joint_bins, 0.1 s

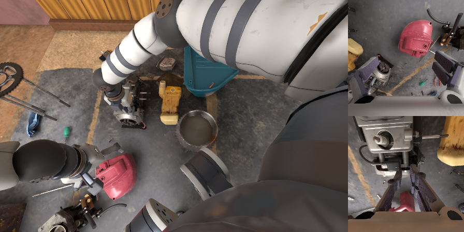R joints 123 5 56 59 -85 -52 -74, 549 -59 155, 0 0 -100, -75 -66 -1, 19. L joints 158 9 29 123 75 31 -70, 389 117 254, 0 0 -100, 0 100 0, 120. Torso joints 16. Camera 223 -38 726, 26 -25 -93, -69 -73 0

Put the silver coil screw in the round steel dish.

128 128 128 127 128 128 128 40 128 128 128 128 128 128 128 255 128
